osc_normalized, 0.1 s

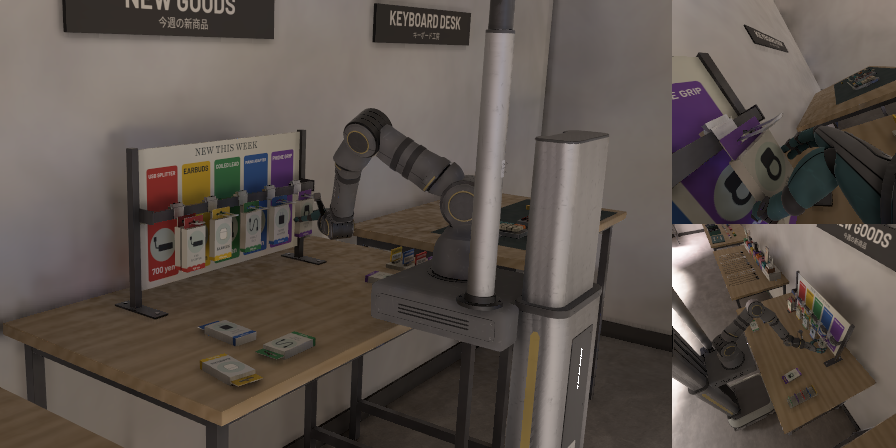R 613 -158 152, 98 -1 -20, -1 -100 3, 67, tips 13 0 104, 18 79 106, 3 79 105. Base. Camera -687 1516 622, 57 -79 -22, -81 -59 3

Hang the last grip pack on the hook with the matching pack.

[-0.074, -0.001, -0.013, 0.066, -0.012, -0.056, -0.66, 0.000, 0.000, 0.000, 0.000, 0.000, 0.000, 0.000, 0.000, 0.000, 0.000, 0.000, 0.000]
